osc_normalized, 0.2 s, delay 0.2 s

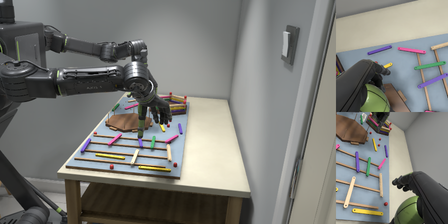R 619 -232 177, 2 7 -100, 33 94 7, 96, tips 15 -12 123, 21 106 124, 4 106 125, -13 107 122, -28 104 102. L 530 101 156, -29 -39 -87, -86 -28 41, 71, tips 15 12 123, 15 -104 124, 6 -44 74, -10 -40 66, -21 -39 60. Base. Camera 760 -1135 557, -9 94 -34, 99 11 5

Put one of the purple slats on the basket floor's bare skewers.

[0.000, -0.002, 0.000, 0.000, 0.000, 0.000, -1.00, 0.000, 0.000, 0.000, 0.000, 0.000, 0.000, 0.000, 0.000, 0.000, 0.000, 0.000, 0.000, 0.000, 0.000, 0.000, 0.024, -0.199, -0.005, 0.161, -0.122, -0.037, -0.48, 0.000, 0.000, 0.000, 0.000, 0.000, 0.000, 0.000, 0.000, 0.000, 0.000, 0.000, 0.000, 0.000, 0.000, 0.000, 0.000, 0.000, 0.000]
